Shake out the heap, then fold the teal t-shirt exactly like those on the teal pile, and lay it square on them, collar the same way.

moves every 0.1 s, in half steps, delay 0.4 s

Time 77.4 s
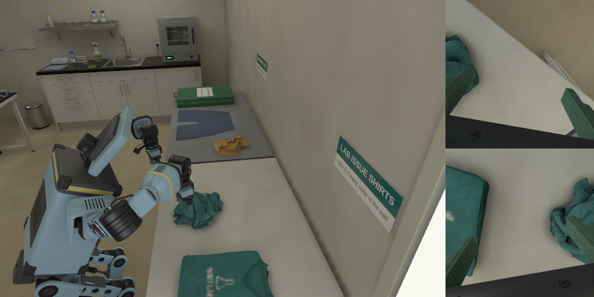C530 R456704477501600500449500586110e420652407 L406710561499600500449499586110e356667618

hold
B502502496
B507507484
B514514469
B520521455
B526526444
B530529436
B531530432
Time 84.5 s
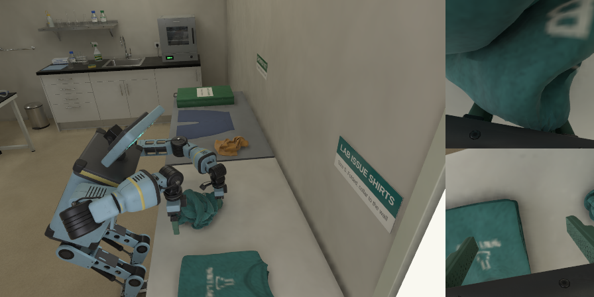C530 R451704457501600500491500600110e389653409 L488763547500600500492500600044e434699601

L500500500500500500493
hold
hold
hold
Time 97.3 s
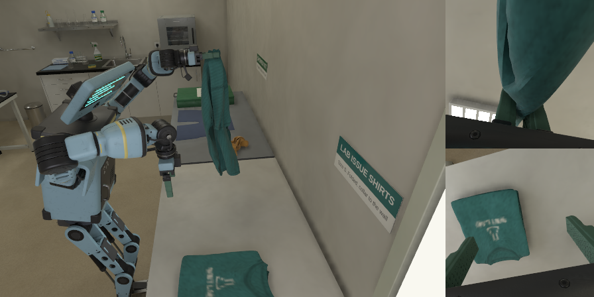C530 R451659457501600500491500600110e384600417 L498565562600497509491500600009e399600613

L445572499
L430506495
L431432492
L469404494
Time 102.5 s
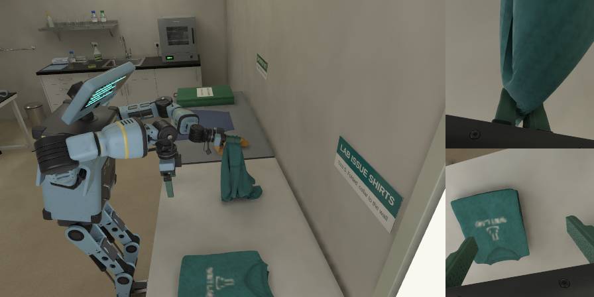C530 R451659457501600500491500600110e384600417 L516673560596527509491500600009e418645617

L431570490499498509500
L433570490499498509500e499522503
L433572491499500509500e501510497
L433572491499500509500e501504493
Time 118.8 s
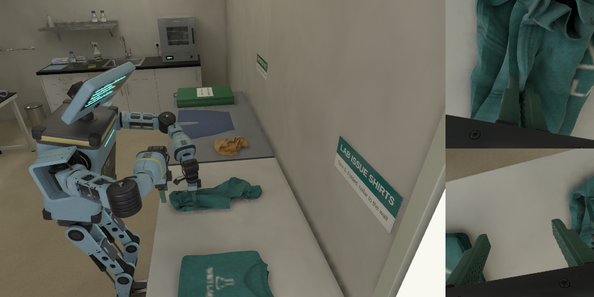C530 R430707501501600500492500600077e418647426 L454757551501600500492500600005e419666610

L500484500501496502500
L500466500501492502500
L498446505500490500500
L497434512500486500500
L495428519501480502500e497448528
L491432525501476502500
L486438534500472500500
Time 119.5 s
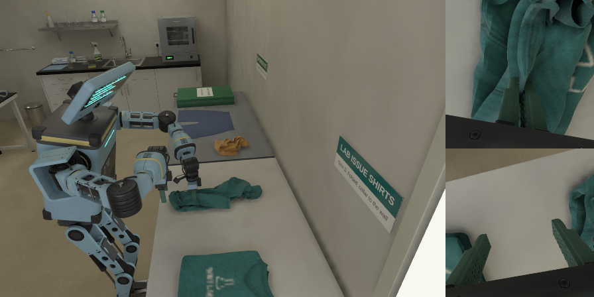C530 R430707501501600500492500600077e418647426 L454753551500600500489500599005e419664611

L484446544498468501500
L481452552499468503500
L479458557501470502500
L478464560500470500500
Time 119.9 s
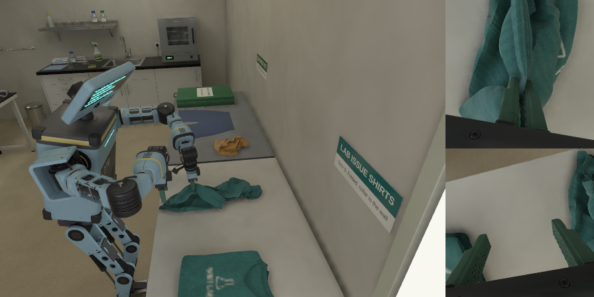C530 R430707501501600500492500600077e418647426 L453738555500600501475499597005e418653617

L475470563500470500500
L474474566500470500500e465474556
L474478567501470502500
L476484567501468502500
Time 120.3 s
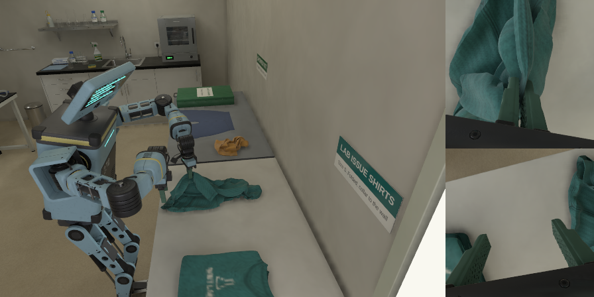C530 R430707501501600500492500600077e418647426 L449727566500600500453500588005e413646630

L476490567500466500500
L476496567500466500500
L475502565500468500500
L477510564501468502500
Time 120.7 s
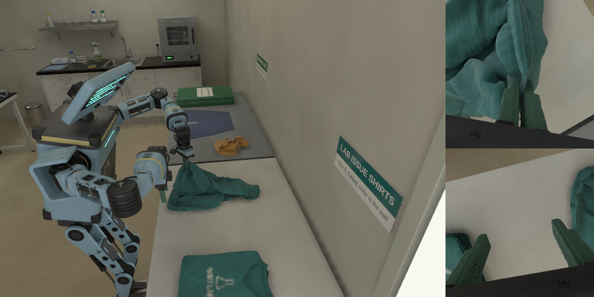C530 R430707501501600500492500600077e418647426 L443721581500600500434500575005e405640643

L477514564501466502500e456504540
L477520564502466499500e456506538
L479524563502468499500e455512537
L481528558500472500500e459514531
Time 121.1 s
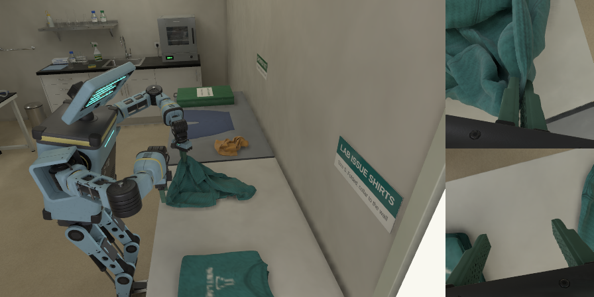C530 R430707501501600500492500600077e418647426 L438720595500600500417500556005e395640655

L484526548500474500500
L487522536500480500500
L491516525500486500500
L495508515
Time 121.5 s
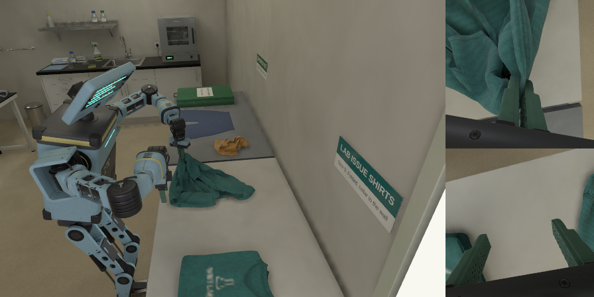C530 R430707501501600500492500600077e419647426 L433724609500600500406500533005e385643664

hold
hold
hold
hold
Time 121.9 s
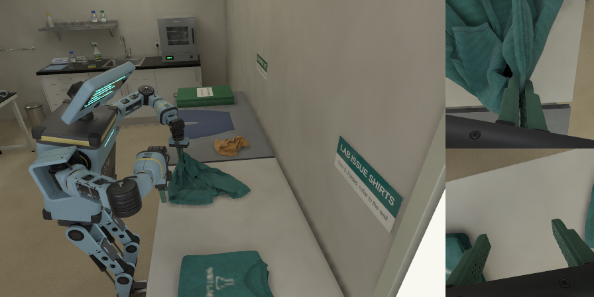C530 R430707501501600500492500600077e418647426 L430729618500600500402500518004e379645668

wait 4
R500502520500500500497
R499506544
R501514569500500500494e536500563
R501522584501500502488e539504581
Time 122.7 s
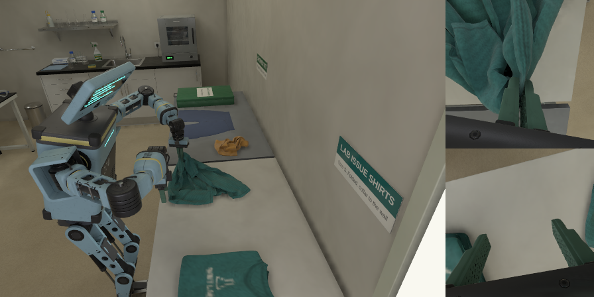C530 R430707501501600500492500600077e418647426 L430729618500600500402500518004e379645668

R500528591
R499534590502500499493 L500500500
R499542585
R502548582502500499494
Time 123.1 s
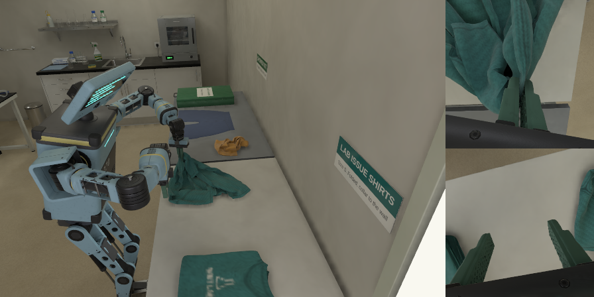C530 R430710512500600500492500600062e423647434 L430730618500600500402499518004e379645668

R502554577
R501560574e506532576
R501570565
R504574555502500499497
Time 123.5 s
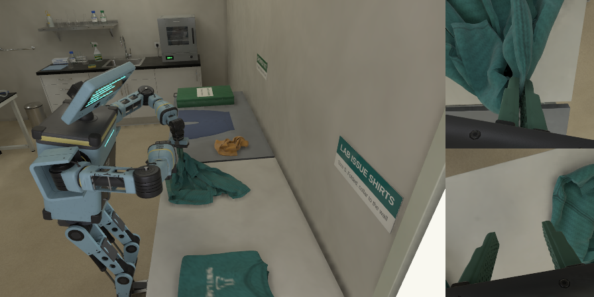C530 R430718532500600500492500600049e430651454 L430730618500600500402500518004e379645668

R503572542
R501566532
R501554523
R502538514
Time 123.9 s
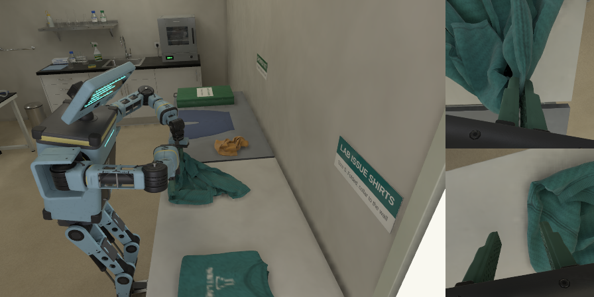C530 R430732547499600500492500600046e432659471 L430730619500600500402500518004e379645668

R501520506
hold
hold
hold
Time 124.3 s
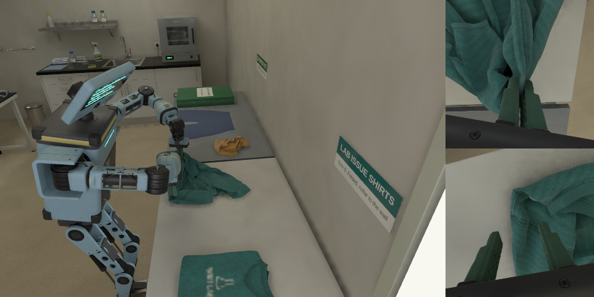C530 R431745554499600500492500600046e430669480 L430730618500600500402500518004e379645668

R500510496e500496500
R500520489499498498500e501502497
R499532487
R497546488
R499548492
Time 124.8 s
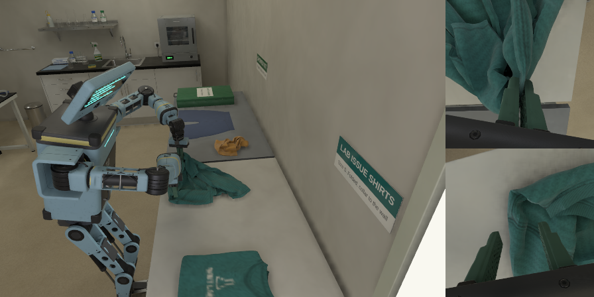C530 R431747554500600501492499600046e430671481 L430730618500600500402500518004e379645668

R501548497
R500538500
R500524500
R500512500
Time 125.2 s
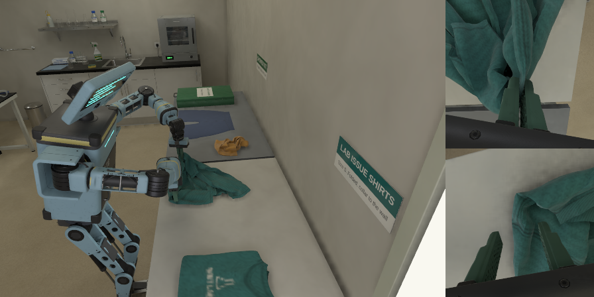C530 R430754552500600500491500600046e429673480 L430730618500600500402500518004e379646668

R500506500
hold
hold
R500506500498500501488
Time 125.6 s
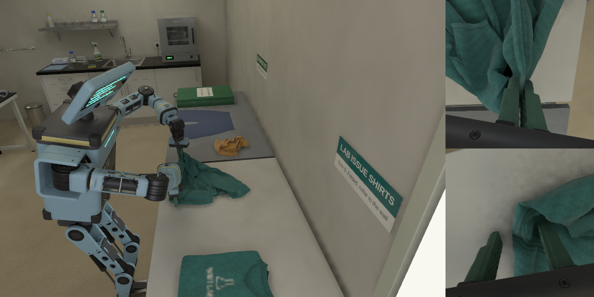C530 R430762551500600500491500600046e428678480 L430730619500600500402500518004e379646668

hold
hold
hold
R500506496497500499490
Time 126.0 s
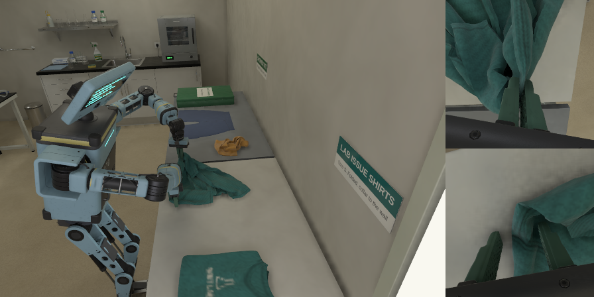C530 R430762551500600501491499600046e428679480 L430730618500600500402500518004e379646668

hold
R500506496498500501497
hold
hold
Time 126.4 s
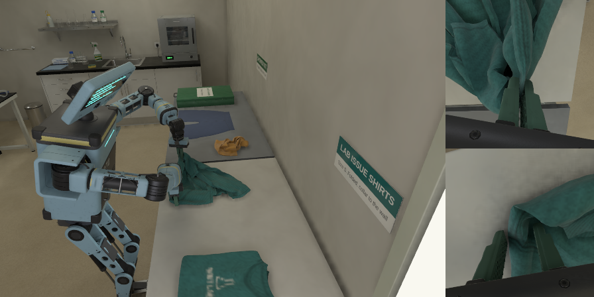C530 R430762552500600501491499600027e427679481 L430730618500600500402500518004e379646668

R500506496497500499490
hold
R498506496498500501497
hold
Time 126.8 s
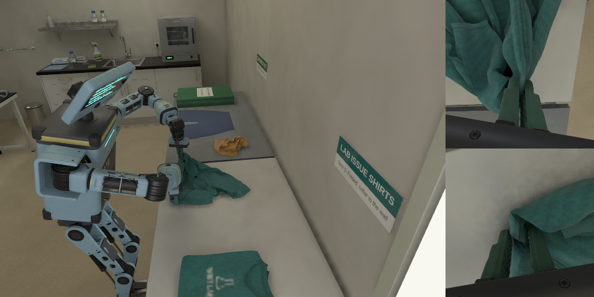C530 R430762552500600501491499600022e427679480 L430730618500600500402500518004e379646668

R500506496498500501495
R498506496498500501495
R499506498
hold
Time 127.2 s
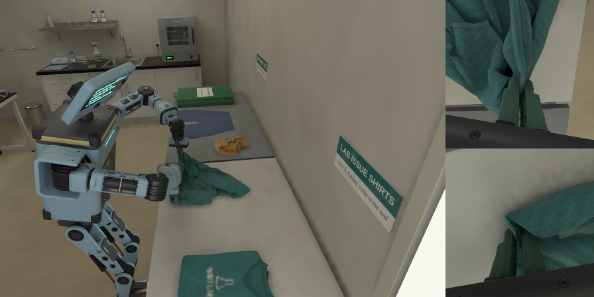C530 R430762552500600501491499600009e427679481 L430730619500600500402500518004e379646668

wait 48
R500486496500506500500 L503490497
R499462494500514500500e509472492 L504478494
R503432492499522498500 L506466489
R504416490499528498500 L509460485
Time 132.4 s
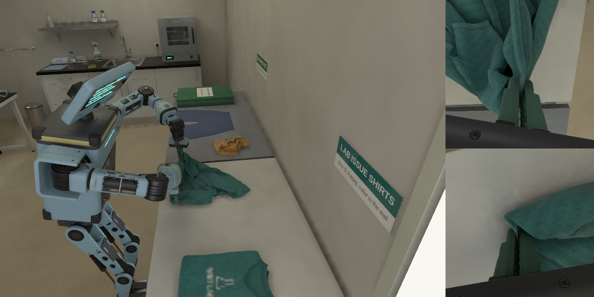C530 R430762552500600500491500600003e427679481 L430730618500600500402500518004e379646668

R507418486500532500500 L511462485
R510428483502532499500 L513468484502498499500
R515436479503532497500 L516472482501498497500
R520440474502534495500e505462470 L516474480500498496500
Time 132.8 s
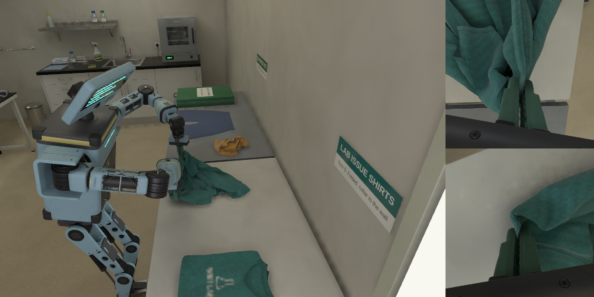C530 R431752550501600500504500600003e429673479 L431724617500600500402500518004e379644668

R522446471502534495500e504462468 L516476482499498494500
R524450470502532495500 L519478483499498492500
R527454467503532492500 L519480483501496491500
R531452465503532492500 L521478482501496491500e513482486
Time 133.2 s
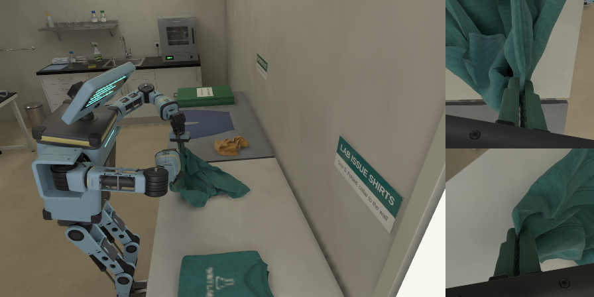C530 R434736546503600501528498596003e431665472 L434717613501600501401501517004e381641666

R533454464503532492500 L521478482501498491500
R532452463503532492500 L522478484501498491500
R533450460502532490500 L522476486501496491500
R535448459504532490500 L524472485502496488500
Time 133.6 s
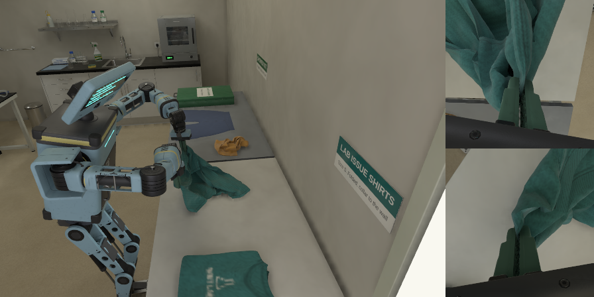C530 R439724539508600502551494586003e432658464 L438712609507600501401507515004e383639664

R537446458504532490500 L527466486501498487500
R538444458506532489500e488464462 L529462487501498487500
R538442458508530488500 L530458489501498487500
R540440455509528485500 L530456489500498485500
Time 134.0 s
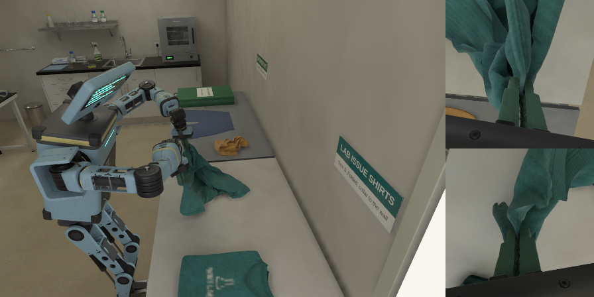C530 R447713531515599502570488570003e430652455 L443707606514599502402514513004e386635662

R543442453508528483500 L533454490501498482500
R543444453510526483500 L534454492501498482500
R540448457510522483500 L533456495501498482500
R536456461509520485500 L529460496502498484500e498480494
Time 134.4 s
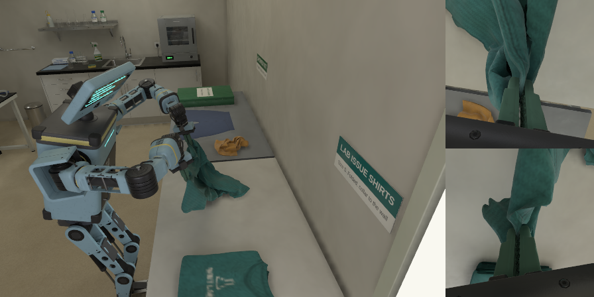C530 R455700521525597503583478551003e428645446 L450698603524597502404524511004e387632660

R528464469506516489500 L521468498502498488500
R520476476502512490500 L515478500501498491500
R512488486 L510488502
R504496494499502498500
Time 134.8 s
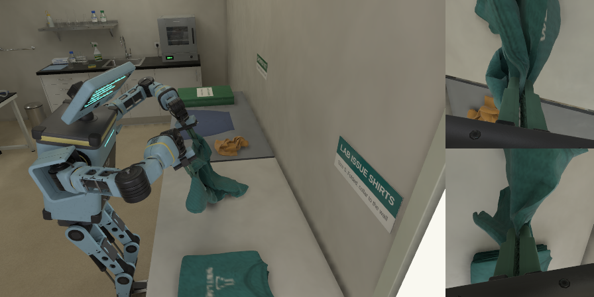C530 R464689511537593504587464533003e424641437 L457688601537593503407536510004e387629659

hold
hold
hold
hold
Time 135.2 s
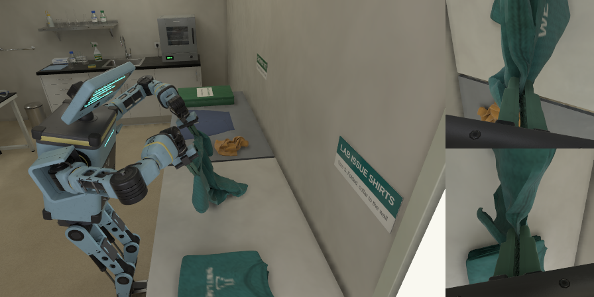C530 R468684507542591504587458526003e421640433 L460684600542591503409541510004e387626658

hold
hold
hold
hold
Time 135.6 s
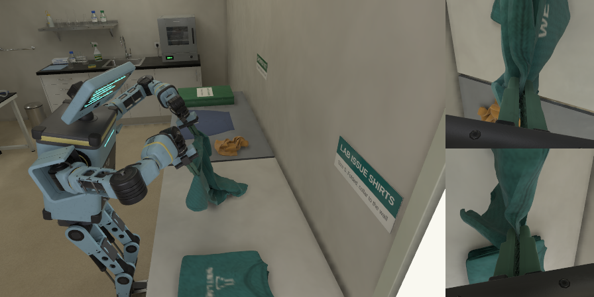C530 R468684507543590504587458525003e421640432 L460684600542591503409541510004e387626658

hold
hold
hold
hold
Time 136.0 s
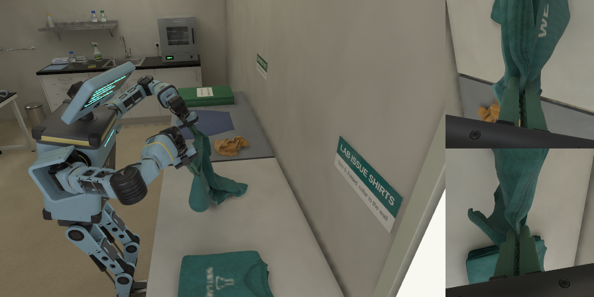C530 R468684507543590504587458525003e421640432 L460684600542591503410541510004e387626658

hold
hold
hold
hold
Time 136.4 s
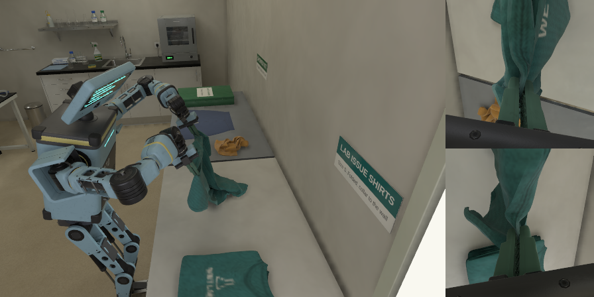C530 R468684507543590504587458525003e421640432 L460684600542591503409541510004e387626658

hold
hold
hold
hold
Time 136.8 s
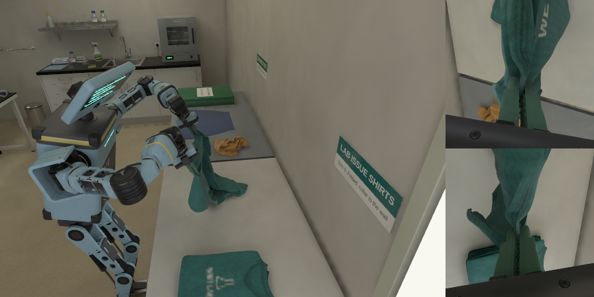C530 R468684507543590504587458525003e421640432 L460684600542591503410541510004e387626658

hold
hold
hold
hold
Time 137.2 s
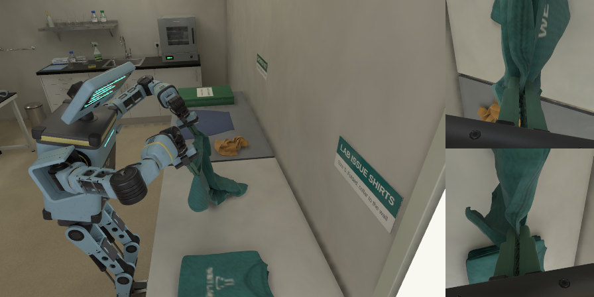C530 R468684507543590504587458525003e421640432 L460684600542591503409541510004e387626658

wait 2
R507482497499500494500 L505482507502500495500
R516460496499498487500e494478496 L513460510503500488500
R522434495498498481500e490464496 L518434512505498481500
R527416493497498477500 L523416514504498474500
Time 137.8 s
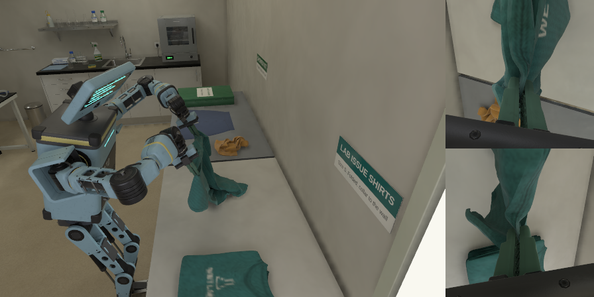C530 R468684507543590504587458525003e421640432 L460684600542591503409541510004e387626658

R529406492497496473500 L527406517503500472500
R529408492497496473500 L527408517504500474500e478476505
R531406491498498475500 L526406515504498474500e483474501
R529404492498498475500 L528404514504498474500e486478497
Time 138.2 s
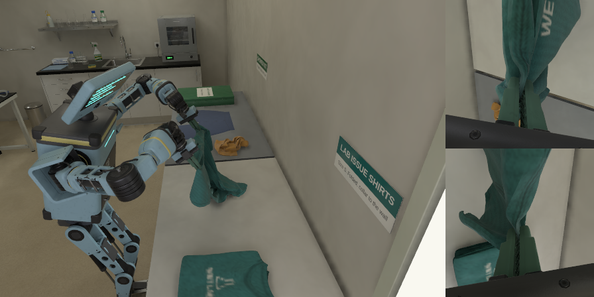C530 R472673506552585505582449526003e420635432 L464673602552585505415551510004e385624658

R528404495499500472500 L527402512504498474500e490480496
R527404497500500474500 L525404513504498474500e491478493
R527404497500500474500 L524404511504498474500e491478493
R527402497500502474500 L524400510504498474500e492476491
